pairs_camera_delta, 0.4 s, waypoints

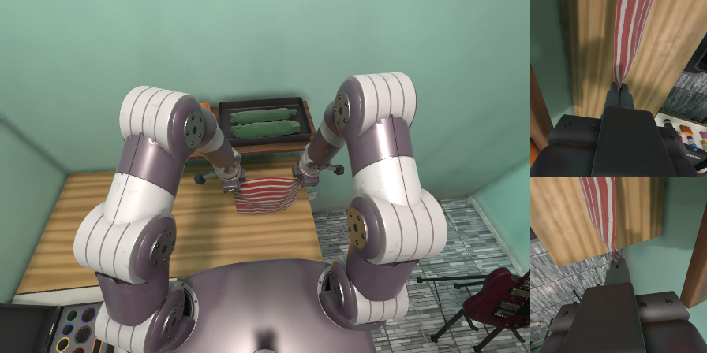R 129 9 813, -4 28 96, -9 -96 28, 2. L -109 33 800, -3 36 93, 10 93 -35, 6. Base. Head -6 56. Camera 1731, 0 -56 -83

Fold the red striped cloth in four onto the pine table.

R: position x=+1 y=+18 z=+16 rotation rx=-2.5 ry=+0.4 rz=-0.3 grip=+1 | L: position x=-2 y=+19 z=+16 rotation rx=-2.1 ry=+0.0 rz=+0.0 grip=-6 | base forward=+0 left=+0 turn_left=+0.0 | head pan=+0.1 tilt=+0.0
